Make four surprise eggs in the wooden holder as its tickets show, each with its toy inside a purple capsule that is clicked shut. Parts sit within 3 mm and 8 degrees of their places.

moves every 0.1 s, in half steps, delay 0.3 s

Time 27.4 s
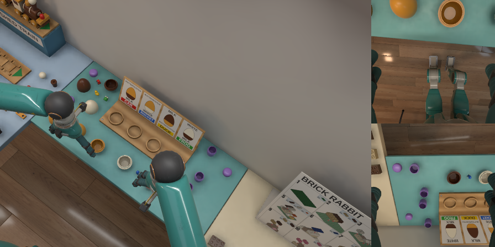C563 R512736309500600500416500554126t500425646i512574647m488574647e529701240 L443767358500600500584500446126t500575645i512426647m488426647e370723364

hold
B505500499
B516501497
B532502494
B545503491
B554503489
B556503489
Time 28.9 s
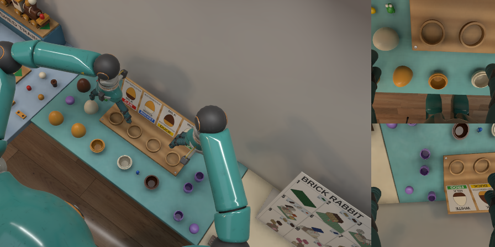C563 R535736338500600500419500558126t500425646i512574647m488574647e549701267 L470767390500600500581500442126t500575645i512426647m488426647e397723400

hold
hold
hold
hold
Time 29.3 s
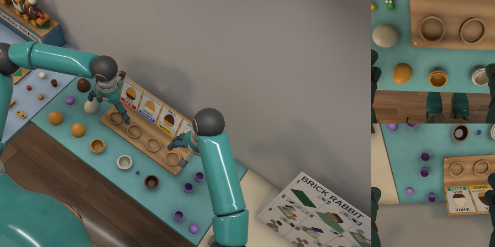C563 R534736337500600500419500558126t500425646i512574647m488574647e548701266 L469767389500600500581500442126t500575645i512426647m488426647e396723399

hold
R502508499t500506500i500494500m500494500 L500500504500494500500t500494500i500506500m500506500
R505518496500498500500t500512500i500488500m500488500 L495500510500488500500t500488500i500512500m500512500
R506536493500496500500t500511500i500489500m500489500 L491502521500476500500t500488500i500512500m500512500
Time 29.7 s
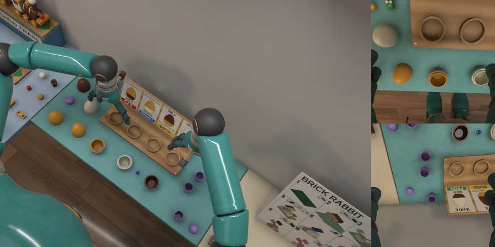C563 R534736336500600500419500558126t500425646i512574647m488574647e548701266 L469767389500600500581500442126t500575645i512426647m488426647e396723399

R508552493500494500500t500509499i500490499m500490499 L484506527498466501500t500490500i500511500m500511500
R508562493500492500500t500507500i500489500m500489500 L479508531498456501500t500493500i500511500m500511500
R506566493500492500500t500506500i500489500m500489500 L478510532498450501500t500495500i500511500m500511500
R506568493500492500500t500506500i500488500m500488500e514520486 L478510534498446501500t500495500i500511500m500511500
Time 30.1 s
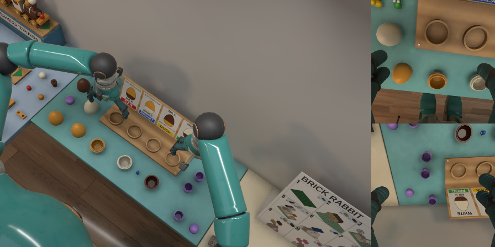C563 R535741336500600501417500556109t500437646i512562647m488562647e550703265 L468767392500600500588500453108t500563646i512438647m488438647e395723399

R506568493500490500500t500507500i500489500m500489500e512518487 L478512532498444501500t500494500i500510500m500510500
R506568493498490501500t500507500i500489500m500489500e512520491 L478514532498440501500t500492500i500504500m500504500
R506570493498492501500t500508500i500488500m500488500e512524493 L480514533498438501500t500492500i500504500m500504500
R506570493500492500500t500508500i500495500m500495500e512524493 L485514535498436501500t500497500i500500499m500500499
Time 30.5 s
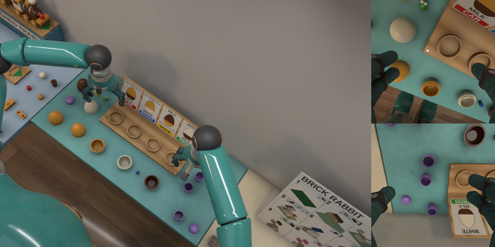C563 R537756334501600500414500551087t500444646i512549647m488549647e553708262 L463769399500600498599499489088t500556646i512451647m488451647e390724400

R506568493500490500500t500509500i500495500m500495500e512522493 L487516535500436500500i500504500m500504500
R504566494501492502500t500509500i500496500m500496500e509520497 L490516536500436500500t500500499i500501500m500501500
R505562496500494500500t500509500 L492518537499434498500t500496499
R505546496500496500500t500501500 L497520537497434499500i500502500m500502500
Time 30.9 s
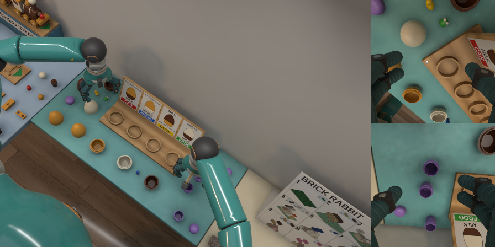C563 R539772333500600500410500544066t500455646i512538647m488538647e557714260 L459773407501600497591500541077t500549646i512455646m488455646e385725400

R503528497500496500500t500504499i500495499m500495499 L501518536499436498500t500497500i500499500m500499500e503500501
R502514499t500502500i500499500m500499500 L504518535500436500500t500498500i500502500m500502500e506498500
Rt500506499i500497499m500497499 L508516533500438500500i500499500m500499500
Rt500502500i500502500m500502500 L512520534499440498500
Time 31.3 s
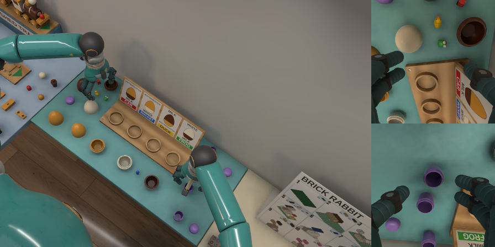C563 R539783332500600500409500541056t500461646i512534647m488534647e558717260 L458777415504600497561500579072t500546645i512457647m488457647e384726400

R500498500 L512518534501442497500
L514520533502444499500
L516518531500446500500
L516520531500450500500
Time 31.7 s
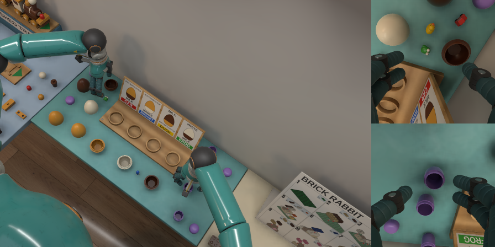C563 R540783332500600500409500541051t500465645i512533646m488533646e558717260 L461781422506600499521500598071t500545645i512457647m488457647e386727401

L512520527502458499500
L508516521502470499500
L504510511500482500500
L502504506500492500500
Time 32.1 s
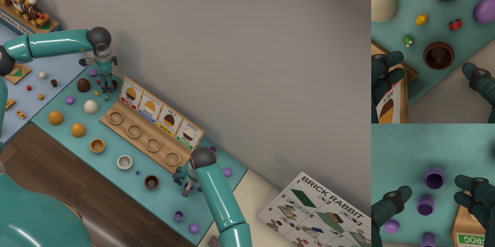C563 R540783332500600500409500541052t500465645i512534646m488534646e558717260 L464785429506600501484500599072t500545645i512456647m488456647e391729401

hold
hold
L500500500500500500500
R500504500t500504500i500496500m500496500 L500504500500498500500t500496500i500504500m500504500
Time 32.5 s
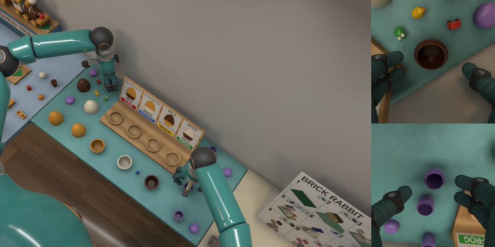C563 R540783332500600500409500541052t500465645i512534646m488534646e558717260 L465786430506600501475500597072t500545645i512456647m488456647e392729401

R500526500t500505500i500495500m500495500 L499524498500494494500t500495500i500505500m500505500
R501548502t500505500 L497544497500490487500t500495500i500505500m500505500
R499546503t500505500i500495500m500495500 L497544497500488483500t500495500i500505500m500505500e465510502
R498532501t500505500i500495500m500495500 L497532499500488483500t500495500i500505500m500505500e466504500
R499516498t500505500i500495500m500495500 L499514498500492489500t500495500i500505500m500505500e474506499
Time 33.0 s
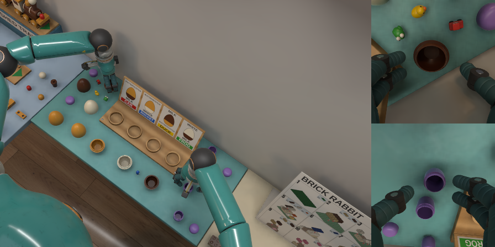C563 R540789332500600500409500541044t500469645i512530646m488530646e559719261 L465791430510599502471501596063t500541645i512460647m488460647e389732402

R500506500t500505500i500495500m500495500 L499506498t500495500i500505500m500505500
Rt500505500i500495500m500495500 Lt500495500i500505500m500505500
Rt500505500i500496500m500496500 Lt500495500i500505500m500505500
Rt500505500i500496500m500495500 Lt500495500i500505500m500505500
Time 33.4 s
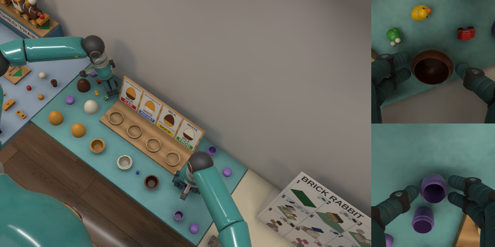C563 R539793332500600500409500541033t500475645i512525646m488525646e559720262 L465795430518598503466504594052t500535645i512466647m488466647e384733402

Rt500501500i500499500m500499500 Lt500501500i500505500m500501500
Rt500504498i500497499m500497499 Lt500498500i500501500m500502500
Rt500507497i500495498m500495498 Lt500494499i500503499m500504499
R500498500t500509497i500494498m500493498 Lt500490498i500505499m500506499
R500488500 L500490500t500490498i500506499m500507499
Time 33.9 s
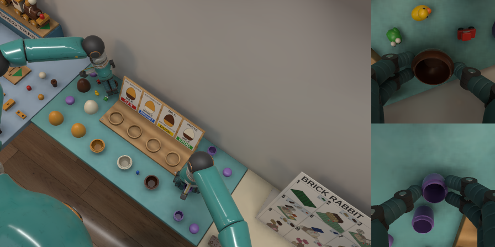C563 R539793333500600500409500541028t500477646i512522647m488522647e559720262 L464795430518598502466504594046t500533646i512470647m488469647e384733402

R497474503 L499478498i500507498m500508498
R484460521500498500500i500494498 L491464486i500508498
R470452539500494500500 L484458469500502500500t500491498
R452456556500488500500e478472561 L482460451500504500500i500507499
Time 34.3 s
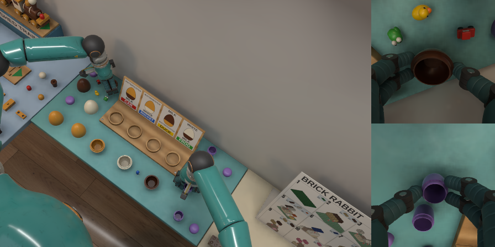C563 R539791333500600500409500541026t500479645i512521646m488522646e559720262 L464794430518598502466504594044t500531645i512470647m488469647e384732402

R444464568500484500500e472472574 L485468435500506500500
R440472573500484500500e468482582 L495476427500506500500
R438478576500482500500e464488582 L508482424498506501500
R438484576500480500500e460492581 L522488428498506501500
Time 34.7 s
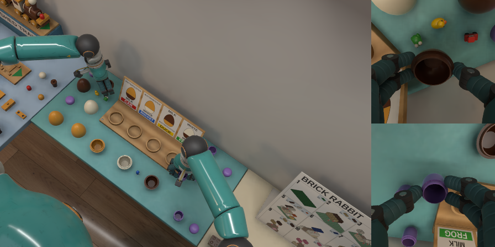C563 R532782342500600500406500535026t500479645i512521646m488522646e556716269 L461786422518598503468503595044t500531645i512471646m488470646e380729401

R438486574502482499500e456494578 L535492432497506499500
R442494573502484499500e455500574 L544498439499506498500
R446502567501486502500e455506570 L546506447500506500500
R459508551501490502500 L537510461
